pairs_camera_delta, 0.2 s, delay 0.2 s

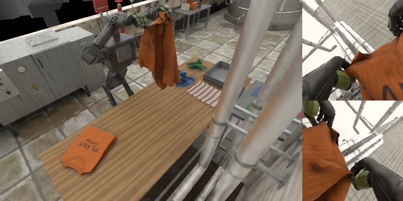R -40 -442 1001, 65 73 -21, 52 -63 -58, 0, tips 15 45 122, 22 60 125, 4 60 125, -13 54 121, -28 56 109. L 113 -553 1114, 65 73 -21, -18 42 89, 2, tips 15 -45 121, 20 -62 126, 4 -61 125, -13 -56 122, -27 -58 109. Base. Camera 1113, -4 -73 -68

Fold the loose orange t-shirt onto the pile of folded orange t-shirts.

R: position x=+1 y=-2 z=-1 thumb thumb_x=+3 thumb_y=+22 thumb_z=-11 index index_x=-1 index_y=-17 index_z=-7 middle middle_x=+0 middle_y=-9 middle_z=-4 ring ring_x=+0 ring_y=+0 ring_z=+0 little little_x=+0 little_y=+0 little_z=+0 | L: position x=-3 y=+23 z=+18 rotation rx=-0.1 ry=+0.0 rz=+0.0 grip=-2 thumb thumb_x=+3 thumb_y=-20 thumb_z=-10 index index_x=+0 index_y=+19 index_z=-7 middle middle_x=+0 middle_y=+7 middle_z=-3 ring ring_x=+0 ring_y=-1 ring_z=+0 little little_x=+0 little_y=-1 little_z=+0 | base forward=+0 left=+0 turn_left=+0.0
